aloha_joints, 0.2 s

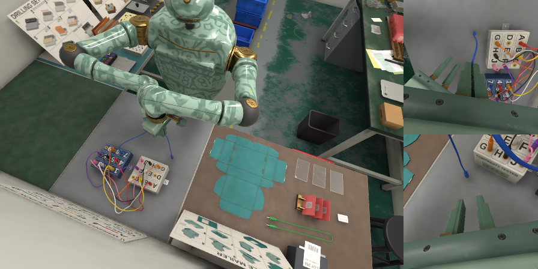R joints 109 28 -104 130 -147 71 -129, 443 7 121, 44 42 -79, 69 -72 0, 21. L joints 113 19 -81 89 -125 128 105, 497 55 241, 0 0 -100, 98 -21 0, 2. Torso joints 257. Base. Camera 761 273 875, -44 -11 -89, -36 93 6
[1.969, 0.326, -1.417, 1.562, -2.176, 2.240, 1.825, 0.02, 1.905, 0.487, -1.816, 2.263, -2.560, 1.242, -2.258, 0.19, 0.257, 0.000, 0.000, 0.000]

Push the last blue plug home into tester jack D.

[1.969, 0.326, -1.416, 1.563, -2.176, 2.240, 1.826, 0.00, 1.866, 0.443, -1.828, 2.209, -2.591, 1.215, -2.253, 0.19, 0.257, 0.000, 0.000, 0.000]
